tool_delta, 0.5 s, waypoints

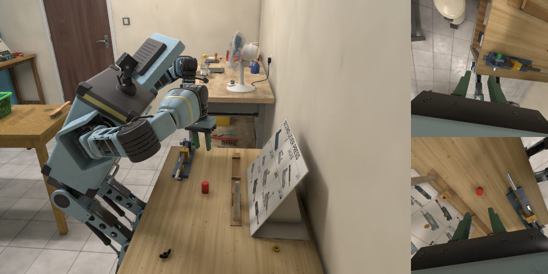R -15 524 1021, 11 99 4, -87 7 49, 39. L -88 522 1464, -2 98 -19, -9 -19 -98, 39. Base. Camera 732, 0 43 90, 100 1 0

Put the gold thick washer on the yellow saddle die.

R575469409500500500500 L500500500500500501500 B501500500
